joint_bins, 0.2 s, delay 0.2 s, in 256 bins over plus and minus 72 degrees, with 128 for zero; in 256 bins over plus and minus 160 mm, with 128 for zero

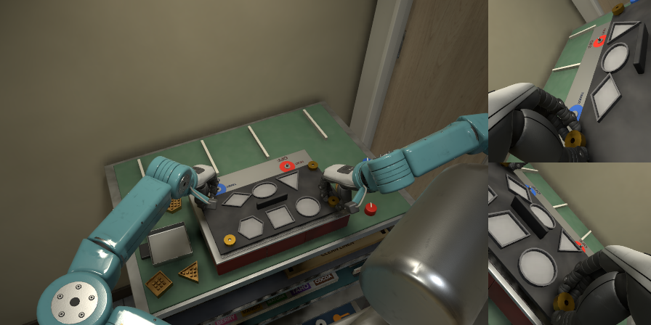R joints 114 34 -90 130 63 -87 88, 467 -76 936, 0 0 -100, 99 16 0, 17, tips 14 30 124, 24 63 125, 7 63 124. L joints 125 51 -110 100 97 -48 9, 589 203 937, 0 1 -100, -78 63 1, 17, tips 16 -31 124, 24 -63 125, 5 -63 125. Torso joints 188. Base. Camera 14 309 1683, 64 -23 -73, -37 -93 -3

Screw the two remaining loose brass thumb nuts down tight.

141 113 114 115 149 123 166 6 128 128 128 128 128 128 128 128 128 120 117 139 103 145 103 78 6 128 128 128 128 128 128 128 128 128 128 128 128 128
